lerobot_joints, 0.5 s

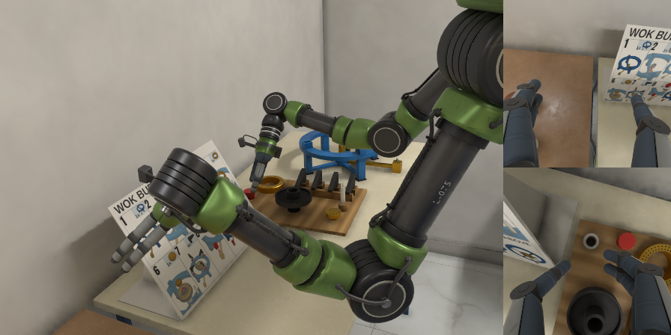R joints 5 31 72 45 -102 66, 696 -173 109, 32 13 -94, 37 -93 0, 48, tips 0 -33 145, 12 32 147, -12 32 147. L joints 35 20 114 62 -111 76, 590 400 286, 67 0 -74, 0 -100 0, 126, tips 0 75 145, 12 -74 147, -12 -74 147. Torso joints 688. Base. Camera 73 916 719, 46 -79 -41, -88 -47 -8
{"right_j1.pos": 4.7, "right_j2.pos": 31.5, "right_j3.pos": 71.6, "right_j4.pos": 45.1, "right_j5.pos": -102.1, "right_j6.pos": 66.4, "right_grip.pos": 38, "right_thumb_x.pos": 0.0, "right_thumb_y.pos": -33.0, "right_thumb_z.pos": 145.5, "right_index_x.pos": 11.5, "right_index_y.pos": 31.9, "right_index_z.pos": 146.9, "right_middle_x.pos": -11.5, "right_middle_y.pos": 31.9, "right_middle_z.pos": 146.9, "left_j1.pos": 34.9, "left_j2.pos": 20.2, "left_j3.pos": 114.3, "left_j4.pos": 61.5, "left_j5.pos": -111.0, "left_j6.pos": 75.5, "left_grip.pos": 100, "left_thumb_x.pos": 0.0, "left_thumb_y.pos": 75.2, "left_thumb_z.pos": 145.4, "left_index_x.pos": 11.5, "left_index_y.pos": -74.1, "left_index_z.pos": 146.5, "left_middle_x.pos": -11.5, "left_middle_y.pos": -74.1, "left_middle_z.pos": 146.5, "t1.pos": 687.8, "forward.pos": 0.0, "left.pos": 0.0, "turn_left.pos": 0.0}

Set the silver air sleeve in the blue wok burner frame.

{"right_j1.pos": 3.9, "right_j2.pos": 41.6, "right_j3.pos": 51.2, "right_j4.pos": 43.2, "right_j5.pos": -99.1, "right_j6.pos": 56.8, "right_grip.pos": 38, "right_thumb_x.pos": 0.0, "right_thumb_y.pos": -33.2, "right_thumb_z.pos": 145.5, "right_index_x.pos": 11.5, "right_index_y.pos": 32.2, "right_index_z.pos": 147.0, "right_middle_x.pos": -11.5, "right_middle_y.pos": 32.2, "right_middle_z.pos": 147.0, "left_j1.pos": 34.9, "left_j2.pos": 20.1, "left_j3.pos": 114.5, "left_j4.pos": 61.6, "left_j5.pos": -111.1, "left_j6.pos": 75.6, "left_grip.pos": 100, "left_thumb_x.pos": 0.0, "left_thumb_y.pos": 75.2, "left_thumb_z.pos": 145.4, "left_index_x.pos": 11.5, "left_index_y.pos": -74.1, "left_index_z.pos": 146.5, "left_middle_x.pos": -11.5, "left_middle_y.pos": -74.1, "left_middle_z.pos": 146.5, "t1.pos": 687.8, "forward.pos": 0.0, "left.pos": -0.1, "turn_left.pos": 0.0}
